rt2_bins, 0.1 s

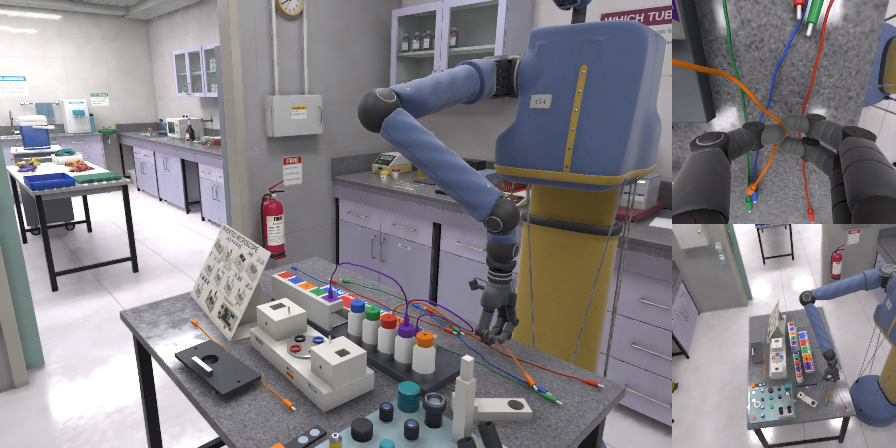R 554 32 45, -1 1 -100, -98 18 1, 0, tips 0 -10 159, 15 8 160, -15 6 160. Base. Camera 1671 472 690, -71 -65 -27, -67 74 -1

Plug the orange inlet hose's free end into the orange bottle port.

0 127 122 121 128 128 128 255 128 128 128 128 128 128 128 128 128 128 128 128
